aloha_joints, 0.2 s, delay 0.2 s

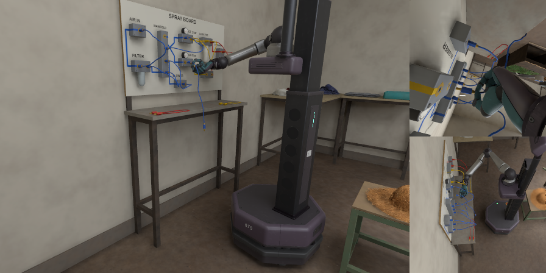R joints 49 87 68 97 13 40 80, 545 206 1049, 20 87 45, -17 48 -86, 0, tips 16 36 107, 20 49 107, 7 45 63, -10 43 56, -22 42 51. Torso joints 761. Base. Camera -670 1207 996, 71 -66 -25, -67 -74 2
[0.860, 1.523, 1.179, 1.697, 0.232, 0.695, 1.393, 0.00, 0.016, 0.036, 0.107, 0.020, 0.049, 0.107, 0.007, 0.045, 0.063, -0.010, 0.043, 0.056, -0.022, 0.042, 0.051, 0.761, 0.000, 0.000, 0.000]

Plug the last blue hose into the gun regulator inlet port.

[0.821, 1.459, 1.150, 1.640, 0.265, 0.791, 1.511, 0.00, 0.018, 0.043, 0.104, 0.020, 0.045, 0.104, 0.007, 0.045, 0.063, -0.010, 0.043, 0.056, -0.021, 0.042, 0.052, 0.761, 0.000, 0.000, 0.000]
